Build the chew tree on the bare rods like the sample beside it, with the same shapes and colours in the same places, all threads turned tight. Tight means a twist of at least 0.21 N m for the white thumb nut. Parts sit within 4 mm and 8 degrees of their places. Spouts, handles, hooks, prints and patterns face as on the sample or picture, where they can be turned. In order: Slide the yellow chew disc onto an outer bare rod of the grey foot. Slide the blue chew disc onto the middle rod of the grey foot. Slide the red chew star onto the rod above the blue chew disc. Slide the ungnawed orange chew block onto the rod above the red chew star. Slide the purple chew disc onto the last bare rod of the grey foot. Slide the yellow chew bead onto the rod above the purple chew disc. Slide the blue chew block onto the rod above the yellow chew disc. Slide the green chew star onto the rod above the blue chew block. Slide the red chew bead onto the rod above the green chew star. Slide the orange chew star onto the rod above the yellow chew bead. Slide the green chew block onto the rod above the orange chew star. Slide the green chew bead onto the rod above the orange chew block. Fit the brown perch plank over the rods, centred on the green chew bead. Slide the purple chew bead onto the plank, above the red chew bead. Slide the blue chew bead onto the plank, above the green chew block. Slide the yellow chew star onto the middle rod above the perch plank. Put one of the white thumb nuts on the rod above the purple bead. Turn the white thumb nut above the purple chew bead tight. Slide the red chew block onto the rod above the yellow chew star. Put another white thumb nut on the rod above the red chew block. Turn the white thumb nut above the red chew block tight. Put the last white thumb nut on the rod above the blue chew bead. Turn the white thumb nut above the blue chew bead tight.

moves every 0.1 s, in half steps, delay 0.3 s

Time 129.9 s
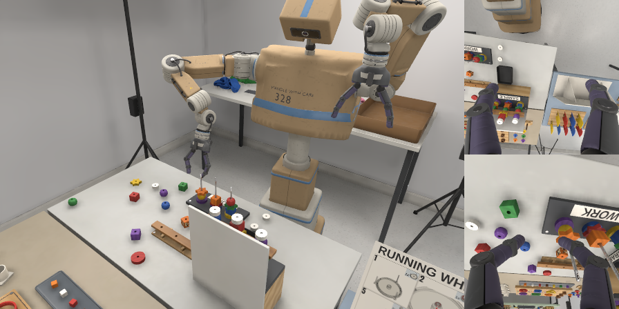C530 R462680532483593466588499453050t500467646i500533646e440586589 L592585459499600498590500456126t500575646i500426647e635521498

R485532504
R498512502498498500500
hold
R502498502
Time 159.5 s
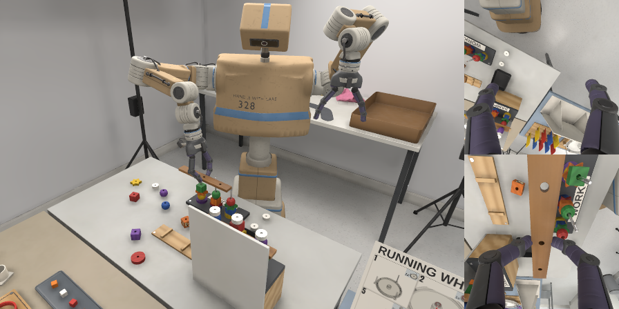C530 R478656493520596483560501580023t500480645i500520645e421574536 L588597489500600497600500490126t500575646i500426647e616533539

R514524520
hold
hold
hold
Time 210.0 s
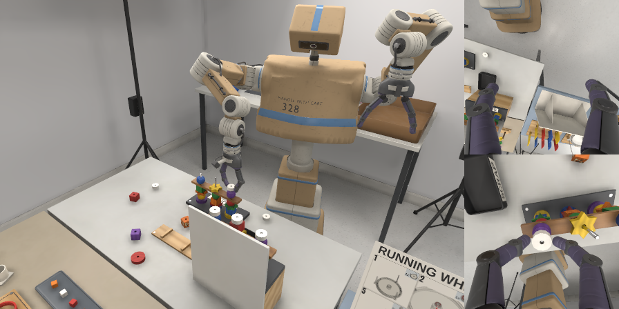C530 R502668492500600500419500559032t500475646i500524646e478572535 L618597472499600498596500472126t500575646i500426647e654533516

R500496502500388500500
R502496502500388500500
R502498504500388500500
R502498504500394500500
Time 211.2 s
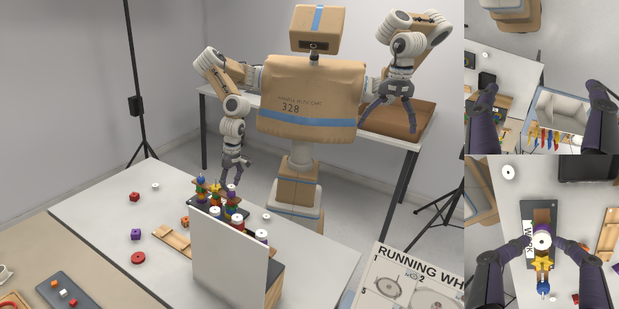C530 R502668492500600500434500424031t500476646i500523646e482567535 L618597472499600498596500472126t500575646i500426647e654533516

R500498504500608500500t500515494i500480492
R500498502500612500500t500523489i500469484
R502498502500614500500t500522490i500470486
R502496502500612500500
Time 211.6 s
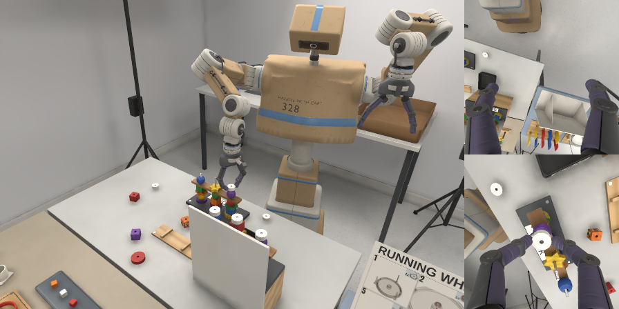C530 R502668492500600500408500460024t500479646i500520646e480569535 L618597472499600497596500472126t500575646i500426647e654533516

R500496502500614500500
R500496502500612500500
R500496502500614500500
R500496502500612500500
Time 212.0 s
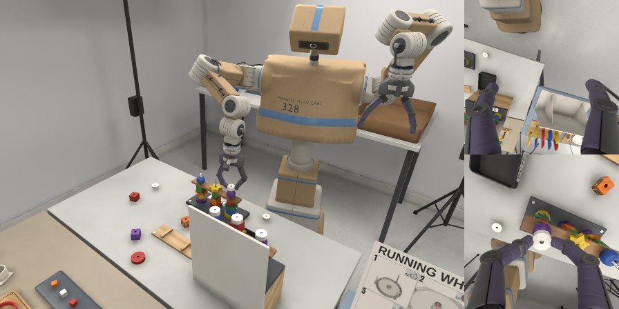C530 R502668492500600500407500538022t500481645i500519645e477573535 L618597472499600498596500472126t500575646i500426647e654533516

R500496502500612500500e498512498
R500496502500612500500t500520491i500472487e502502498
R500496502500614502500
R500496504500614502500e504496498
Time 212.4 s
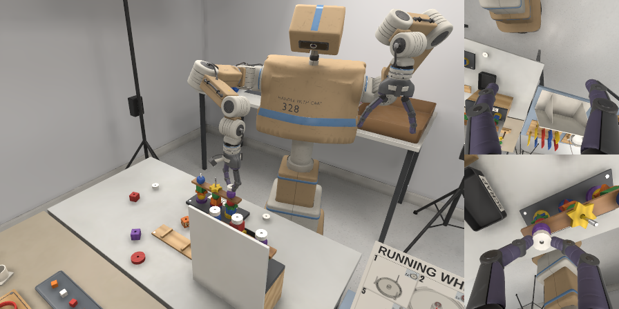C530 R502668492500600500462500593022t500481645i500519645e475578535 L618597472499600498596500472126t500575646i500426647e655533516

R500496504500612500500
R500496504500610500500e504496498
R500496504500614500500
R502496504500614500500e504496498
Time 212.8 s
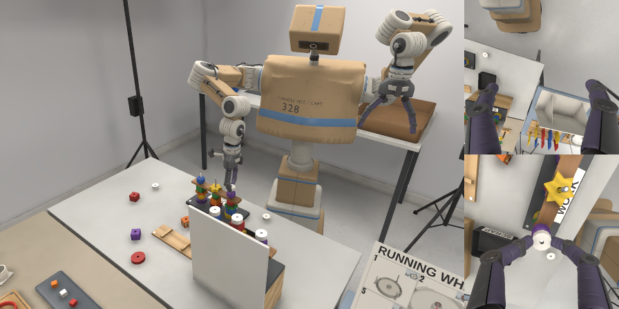C530 R502668492500600500540500592022t500481645i500519645e475578535 L618597472499600498596500472126t500575646i500426647e654534516

R500496504500614500500
R502496502500614500500e502500498
R500496504500614500500e504496498
R502496504500614500500
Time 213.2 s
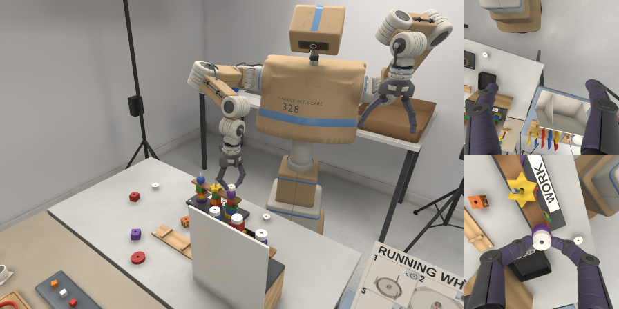C530 R502668492500600500596500527022t500481645i500519645e475578535 L618597472499600498596500472126t500575646i500426647e654534516

R502496504500612500500e504502496
R502496502500614500500
R502496502500612500500e504496498
R502496502498612500500
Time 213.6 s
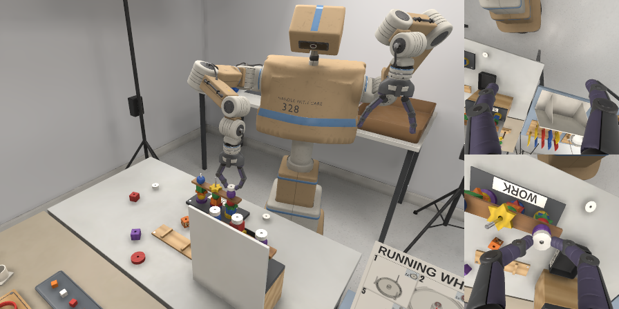C530 R502668492500600500591500458022t500481645i500519645e475578535 L618597472499600498596500472126t500575646i500426647e654534516

R502496502500612500500e504496498
R502498502500614500500
R502496502500612500500e502506496
R502496502500606500500
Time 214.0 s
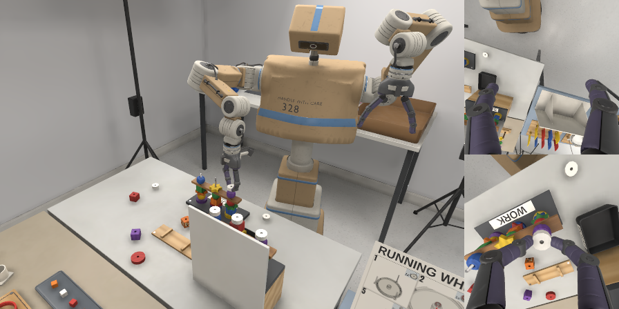C530 R501668492500600500534500406022t500481645i500519645e475578535 L618597472499600497596500472126t500575646i500426647e654534516

R502498502500568500500
R502496502500528500500
hold
hold
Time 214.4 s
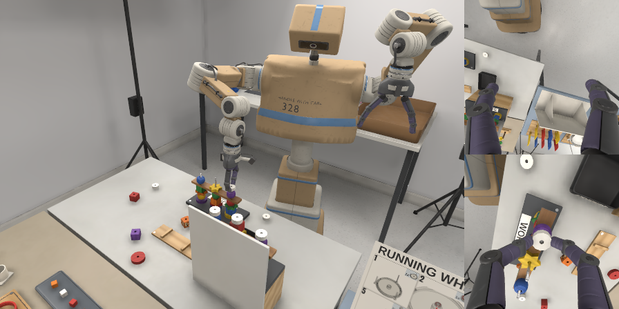C530 R502668492500600500458500409022t500481645i500519645e475580535 L617597472499600497596500472126t500575646i500426647e655533516

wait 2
R500496502500492500500t500510497i500485495
R502496502500480500500t500501500i500499500
R502496502500446500500t500498500i500502500
R502498502500410500500t500498500i500503500e508484499
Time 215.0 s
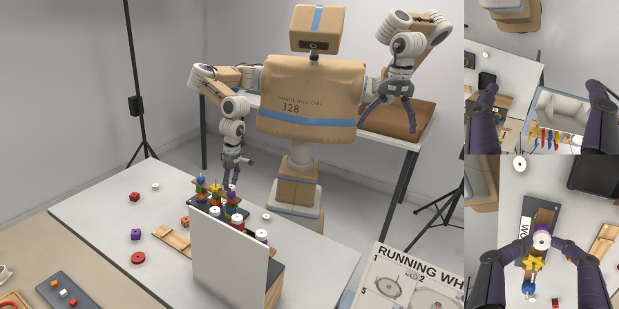C530 R502668492500600500456500410022t500481645i500519645e475580535 L617597472499600498596500472126t500575646i500426647e655533516

R500498504500392500500t500499499
R500498504500386500500
R500498502500388500500
R500498502500386500500i500499500e512480499
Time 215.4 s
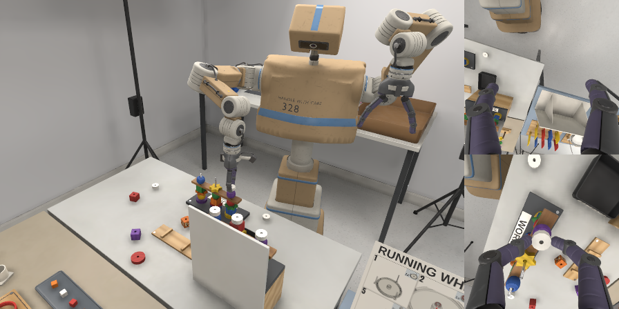C530 R502668492500600500489500401027t500478646i500521646e475578535 L618597472499600497596500472126t500575646i500426647e655533516

R502496502500386500500t500498500i500501500
R502496502500388500500
R502498504500386500500t500499501
R500498504500386500500
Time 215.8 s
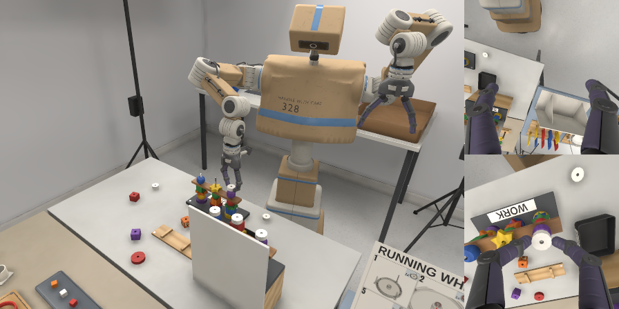C530 R501668492500600500564500423028t500478645i500522646e477575535 L618597472499600498596500472126t500575646i500426647e655533516

R500496502500390500500t500499501i500501501e502502498
R500496502500390500500
R502498502500388500500e498510498
R502498502500386500500
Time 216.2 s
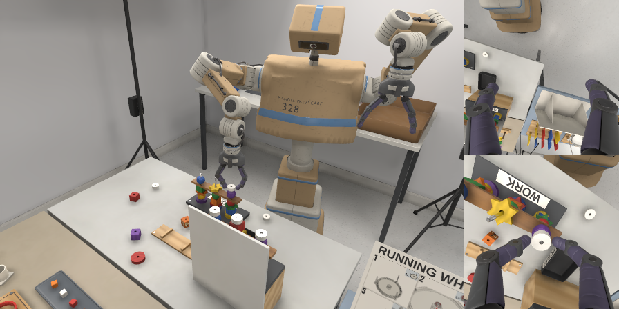C530 R501668492500600500600500502031t500476646i500523646e478571535 L618597472499600497596500472126t500575646i500426647e654533516

R500498502500386500500e500504498
R500496502498386500500
R500498504498386500500e500504498
R502498504500388502500
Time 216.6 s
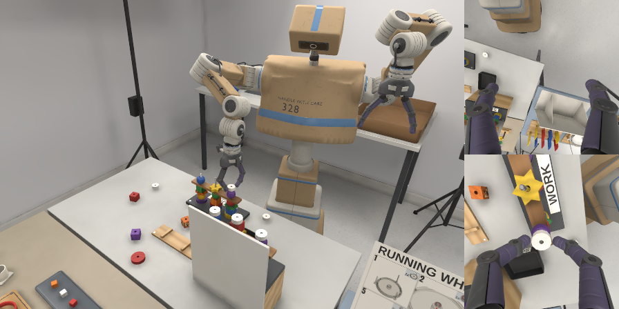C530 R502668492500600500576500565033t500475646i500524647e478572535 L618597472499600497596500472126t500575646i500426647e654534516

R502498502500390502500e502506496
R502496502500388500500
R500498502500388500500e498508498
R500498502500386500500
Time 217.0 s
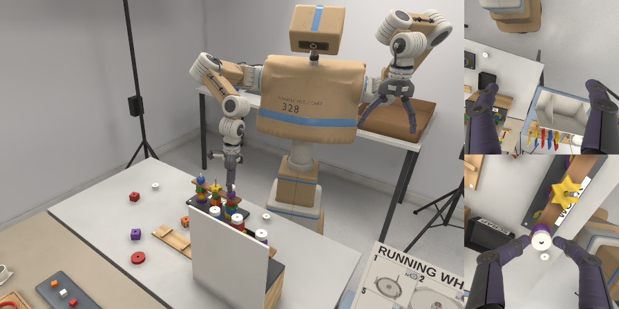C530 R502668492500600500506500600033t500475646i500524647e478571535 L618597472499600498596500472126t500575646i500426647e654534516

R500498502500388500500e500506498
R502496502500386500500
R500496504500388500500e500504498
R500496502500388500500
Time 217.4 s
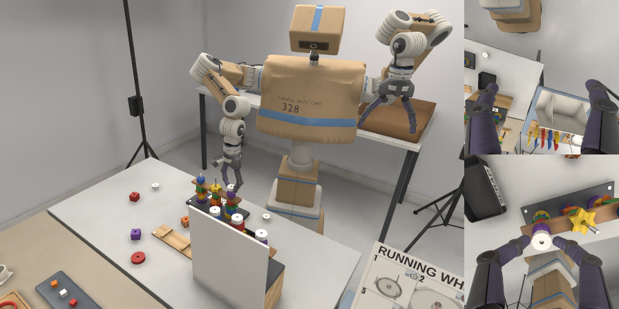C530 R501668492500600500434500575033t500475646i500524647e478572535 L618597472499600497596500472126t500575646i500426647e654533516

R500498502500388500500
R502498502500386500500
R502496502500386500500
R502498504500394500500
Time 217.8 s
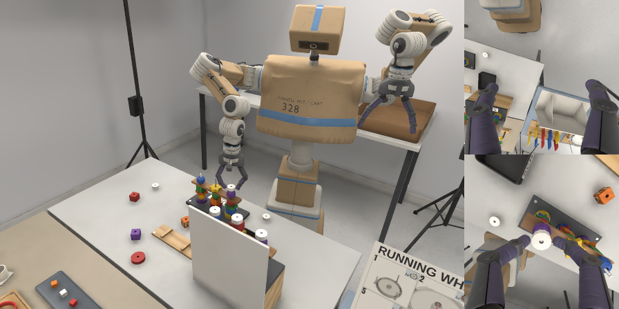C530 R501668492500600500400500505033t500475646i500524647e478572535 L618597472499600497596500472126t500575646i500426647e654533516

R500498502498432500500
R500498502498472500500
R500496502
R502496502500500500500
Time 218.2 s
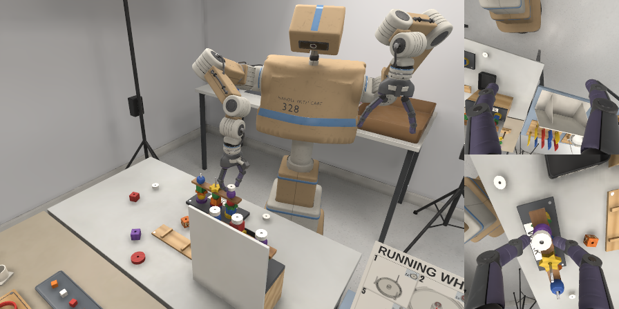C530 R502668492500600500425500434033t500475646i500524647e481568535 L618597472499600498596500472126t500575646i500426647e654533516

hold
R500498502500502500500t500505500i500495500
R500498502500508500500
R500498502500522500500t500501500i500499500
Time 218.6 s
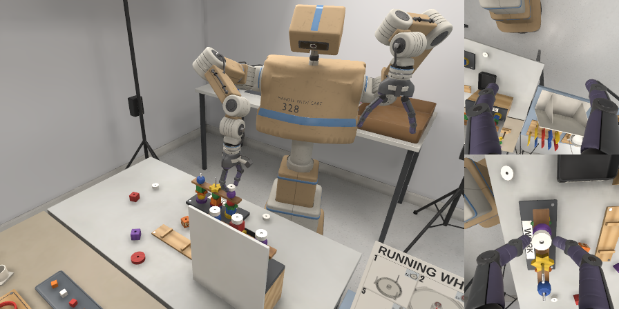C530 R502668492500600500434500425033t500475646i500524647e481567535 L618597472499600498596500472126t500575646i500426647e654533516

R500496502500556500500t500507497i500489496
R500498504500590500500t500515494i500478491
R502498504500608500500t500521491i500470486
R502498504500610500500t500521491i500471486
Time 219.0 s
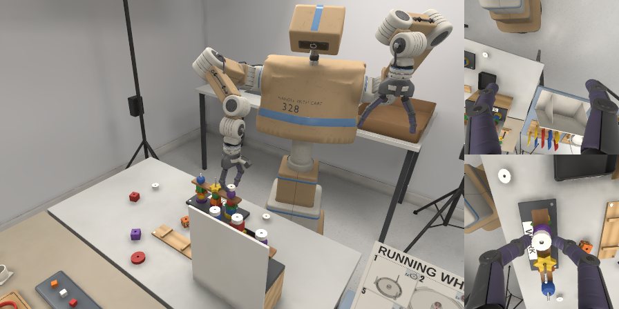C530 R502668492500600500421500438026t500478646i500521646e481568535 L618597472499600497596500472126t500575646i500426647e654533516

R502496502500614500500t500521491i500470486
R500496502500614500500
R502496502500614500500i500471487
R502496504498614500500t500520492
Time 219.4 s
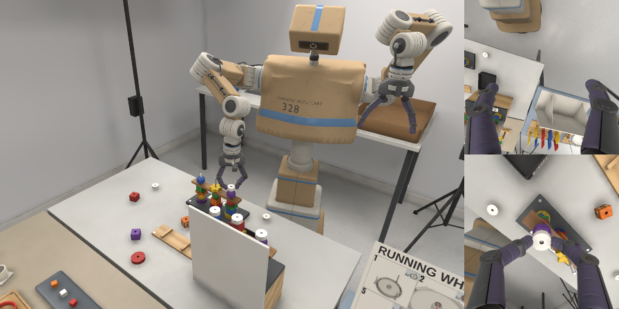C530 R502668492500600500400500510022t500481645i500519646e478573535 L618597472499600498596500472126t500575646i500426647e654533516

R502496504500614500500
R500496502500614500500t500519492i500472487
R502496502500614500500t500518492i500474488e502508496
R502496502500614500500t500517493i500475489e504502496
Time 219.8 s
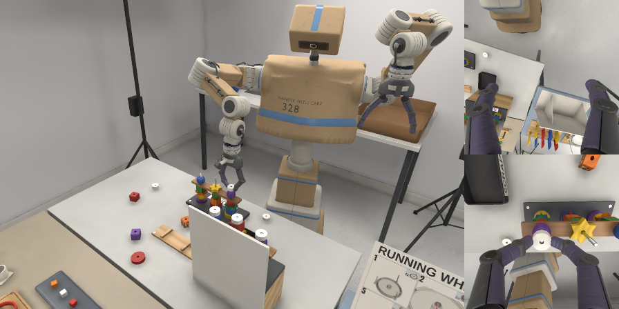C530 R502668492500600500438500578022t500480645i500519646e475577535 L618597472499600497596500472126t500575646i500426647e654533516

R502496502500614500500
R502496502500614500500i500476490e504502496
R502496502500612500500
R502496502500612500500e504496498
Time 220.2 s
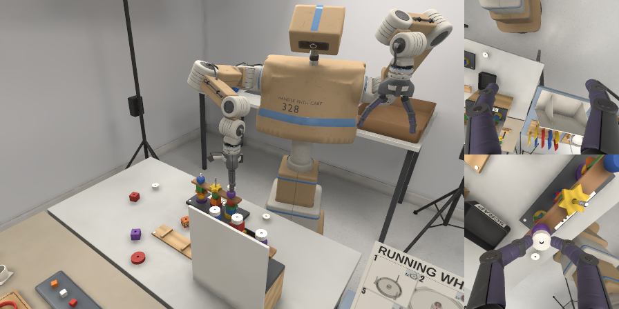C530 R502668492500600500513500599022t500480645i500519646e475579535 L618597472499600497596500472126t500575646i500426647e654533516

R500496502500612500500e504496498
R502496502500614500500t500516494i500477490e504496498
R500496502500614500500e504502496
R500496502500614500500
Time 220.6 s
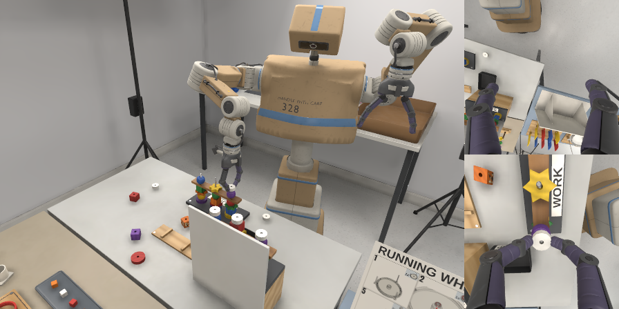C530 R502668492500600500573500568022t500480645i500519646e475579535 L617597472499600498596500472126t500575646i500426647e654534516

R500496502500614500500e504502496
R502496502500612500500t500515494e504496498
R502496502500612500500e506496497
R500496502500612500500i500478491
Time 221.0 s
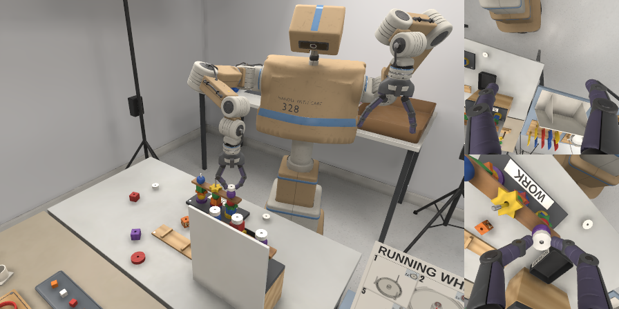C530 R502668492500600500599500485022t500480645i500519646e475579535 L618597472499600497596500472126t500575646i500426647e654534516

R500496502500612500500e504498498
R500496502500614500500
R500496502500612502500e504496498
R500496502500614500500e502500498
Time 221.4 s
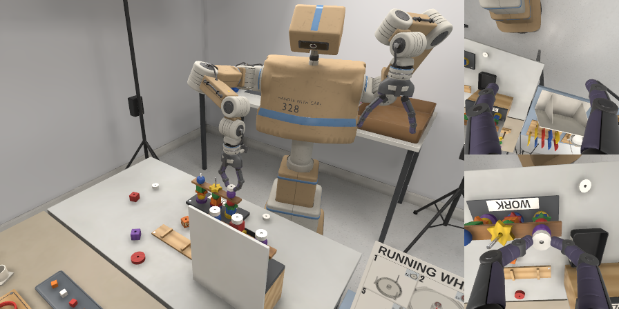C530 R502668492500600500558500419022t500480645i500519646e475578535 L618597472499600498596500472126t500575646i500426647e654534516

R500496502500612500500
R500496504500606500500
R500496504500572500500
hold
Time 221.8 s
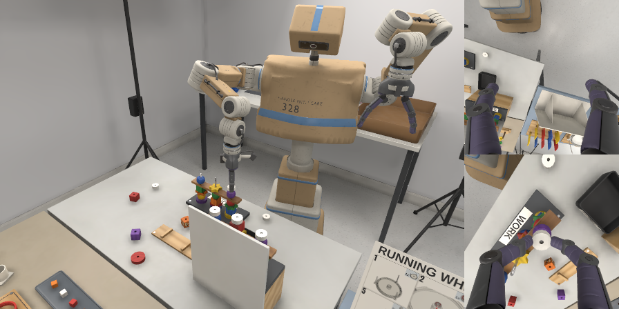C530 R502668492500600500484500401022t500480645i500519646e475579535 L618597472499600497596500472126t500575646i500426647e654534516

hold
hold
R502496502500492500500t500507497i500489496
R502496502500478500500t500499500i500499500
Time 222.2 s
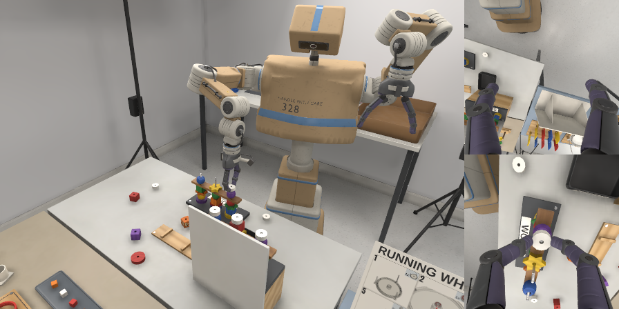C530 R502668492500600500454500411022t500480645i500519646e474581535 L618597472499600498596500472126t500575646i500426647e654534516

R500496504500444500500t500498500i500502500e506488499
R500496504500410500500t500497500i500503500
R502498502500392500500
R502498502500388500500e514478498
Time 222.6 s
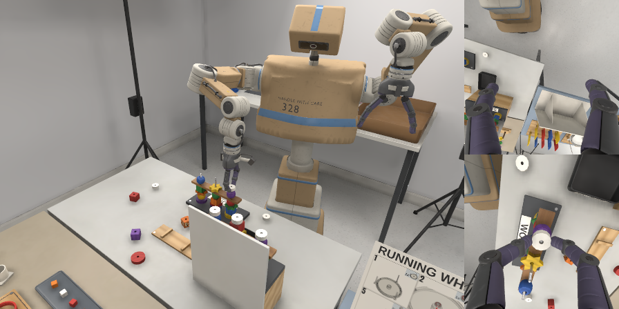C530 R502668492500600500464500407025t500479646i500520646e474580535 L618597472499600497596500472126t500575646i500426647e654534516

R502496502500388500500i500501500
R502496502500386500500
R502498502500386500500t500499500
R500498504500388500500i500501500
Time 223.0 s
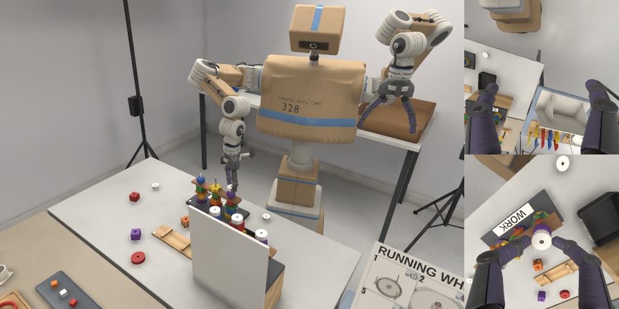C530 R501668492500600500537500407030t500476646i500523646e476577535 L618597472499600498596500472126t500575646i500426647e654533516

R500498504500388500500
R502496502500386500500
R502496502500386500500e504498498
R500498502500386500500
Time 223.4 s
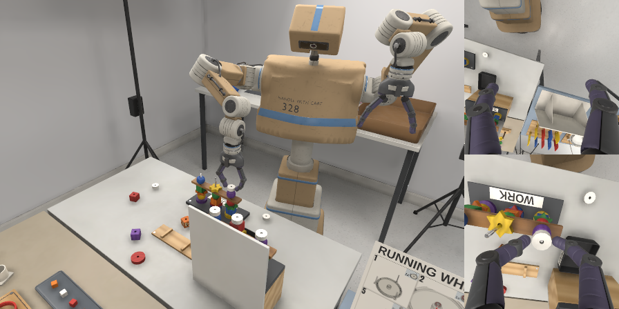C530 R502668492500600500592500461032t500475646i500524646e478573535 L618597472499600498596500472126t500575646i500426647e654533516

R500498502500388500500e498504500
R500498502500388500500
R500498502500388500500e500506498
R500496502498388500500
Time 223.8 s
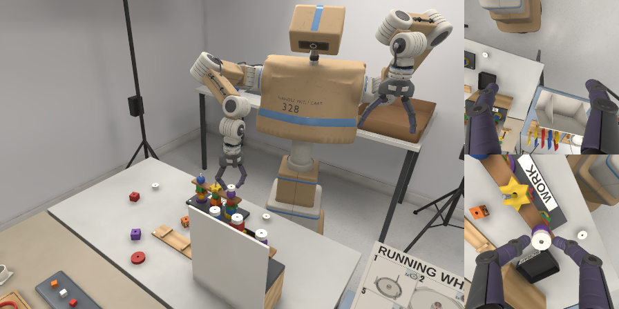C530 R501668492500600500592500540032t500475646i500524646e479571535 L618597472499600498596500472126t500575646i500426647e654534516

R502496504498390500500e500504498
R502496504500390500500
R502498502500386500500e502506496
R500498502500386502500
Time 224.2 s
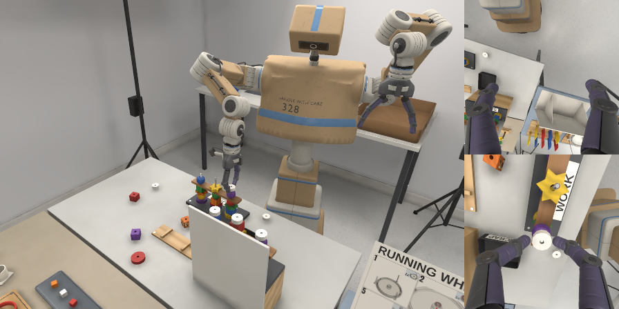C530 R501668492500600500527500596032t500475646i500524646e478571535 L618597472499600497596500472126t500575646i500426647e654534516

R500498502500388502500e500504498
R500496502500386500500
R500498502500388500500e496510498
R502498502500388500500
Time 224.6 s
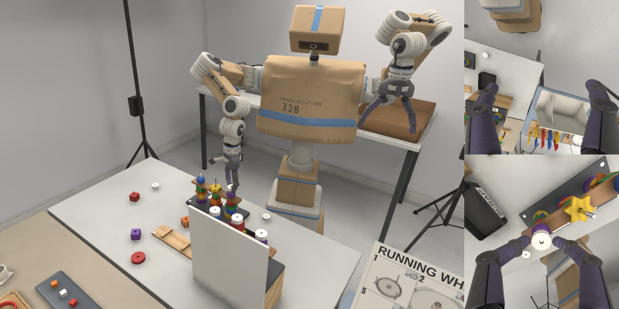C530 R501668492500600500459500591032t500475646i500524646e479571535 L618597472499600498596500472126t500575646i500426647e654534516

R502498502500388500500e498508498
R502496502500386500500
R500498504500388500500
R500498504500386500500
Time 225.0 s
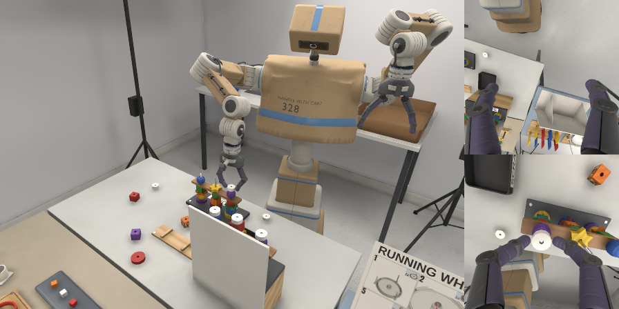C530 R502668492500600500403500525032t500475646i500524646e478572535 L618597472499600498596500472126t500575646i500426647e655533516

R500496502500386500500
R502496502500392500500
R502496502500430500500
hold
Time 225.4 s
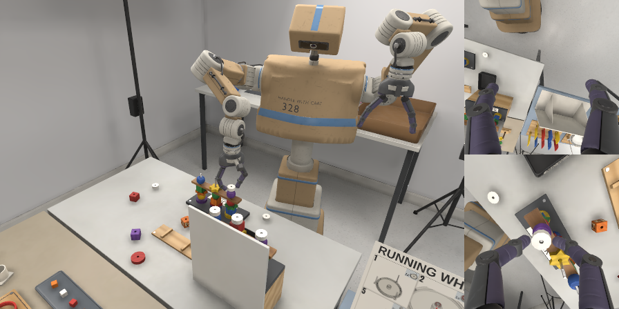C530 R501668492500600500410500457032t500475646i500524646e479570535 L618597472499600498596500472126t500575646i500426647e655533516

hold
hold
R500498502500508500500t500504500i500496500
R502498502500522500500
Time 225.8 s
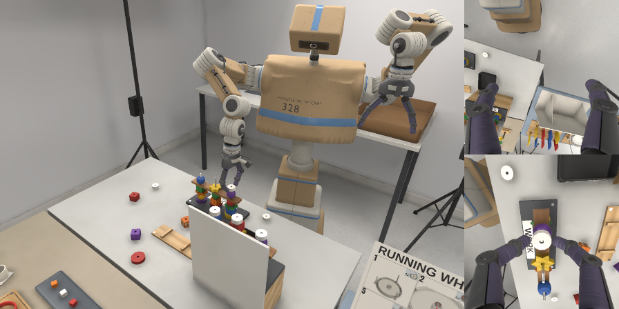C530 R502668492500600500434500425032t500475646i500524646e481567535 L618597472499600498596500472126t500575646i500426647e654533516

R502498504500556500500t500504500i500496500
R500498504498590500500t500504499i500494498
R500498502498608500500t500514495i500478491
R500498502500614500500t500523489i500466482
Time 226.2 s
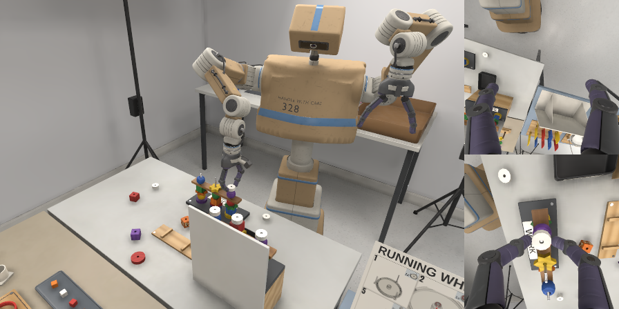C530 R502668492500600500426500433028t500478646i500522647e481568535 L618597472499600497596500472126t500575646i500426647e654533516

R502498502500614500500t500524489i500465482
R502498502500612500500t500524489
R502496502500610500500
R500496502500612500500i500467483
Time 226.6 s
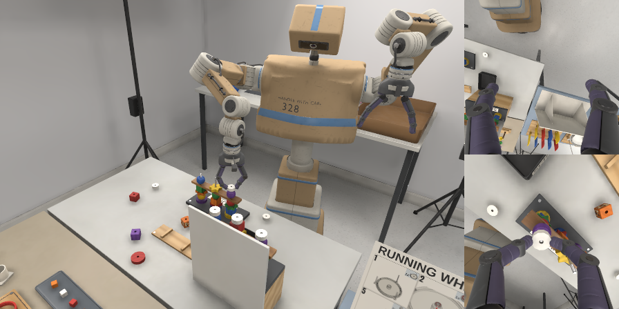C530 R502668492500600500401500512021t500481645i500518645e478573535 L618597472499600498596500472126t500575646i500426647e655533516

R500496502500614500500t500523490
R500496502500614500500e498512498
R500498502500612500500t500522490i500468484
R500498502500612500500e502502498
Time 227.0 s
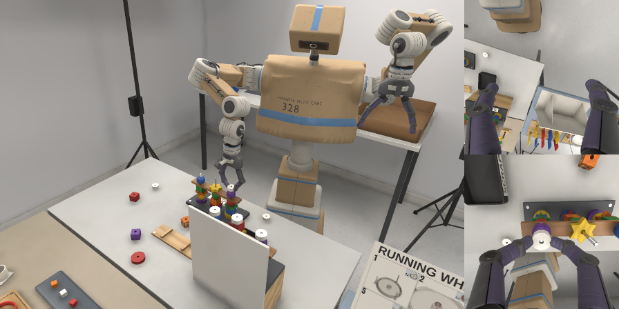C530 R502668492500600500438500579021t500481645i500518645e475577535 L618597472499600498596500472126t500575646i500426647e655533516

R500496502500612500500
R500496502500614502500e506496497
R500498502500616500500
R500498502500614500500e502500498
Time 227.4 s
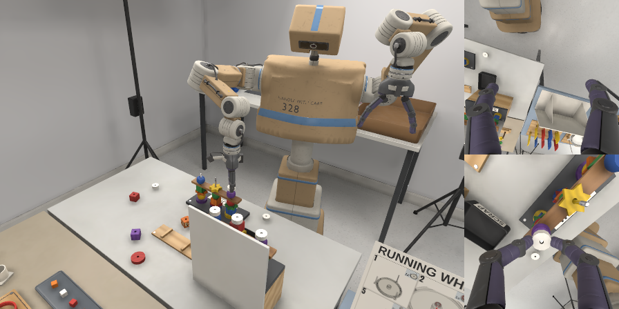C530 R502668492500600500512500599021t500481645i500518645e475578535 L618597472499600497596500472126t500575646i500426647e654534516

R500498504500614500500
R500496504500614500500e506496497
R500498502500612500500
R500498504500612500500e506498497
